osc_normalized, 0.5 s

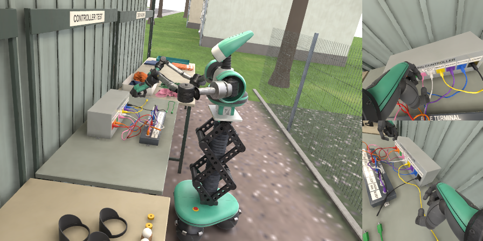R 487 -416 1035, -15 25 -96, 87 49 -1, 14, tips 17 26 106, 17 68 108, 7 43 74, -10 40 66, -21 39 59. L 582 -11 1035, 3 -27 -96, -99 -17 1, 12, tips 17 -28 106, 17 -66 108, 7 -44 74, -9 -40 66, -21 -39 60. Base. Camera 485 1888 1646, -11 -93 -36, -99 6 13

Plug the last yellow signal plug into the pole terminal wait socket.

[0.000, 0.000, 0.000, 0.000, 0.000, 0.000, 0.71, 0.000, 0.000, 0.000, 0.000, 0.000, 0.000, 0.000, 0.000, 0.000, 0.000, 0.000, 0.000, 0.000, 0.000, 0.000, 0.052, -0.218, -0.029, 0.013, -0.004, 0.124, 0.75, 0.000, 0.000, 0.000, 0.000, 0.000, 0.000, 0.000, 0.000, 0.000, 0.000, 0.000, 0.000, 0.000, 0.000, 0.000, 0.000, 0.000, 0.000]
